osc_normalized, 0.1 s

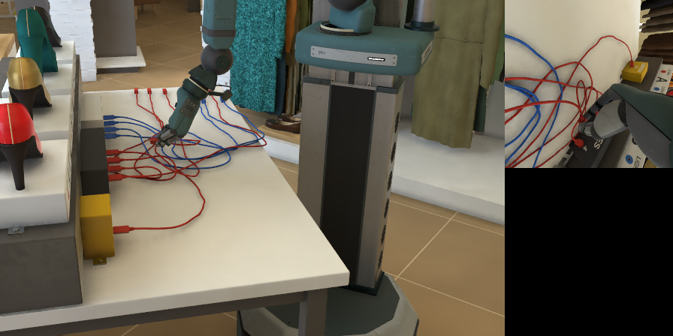R 374 -351 78, -10 -74 -66, 88 25 -41, 0, tips 15 37 124, 16 59 126, 7 45 62. Base. Camera 1583 372 628, -85 -34 -41, -38 93 2

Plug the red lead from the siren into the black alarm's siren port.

[0.131, 0.078, -0.006, -0.007, 0.023, 0.101, 1.00, 0.000, 0.000, 0.000, 0.000, 0.000, 0.000, 0.000, 0.000, 0.000, 0.000, 0.000, 0.000]
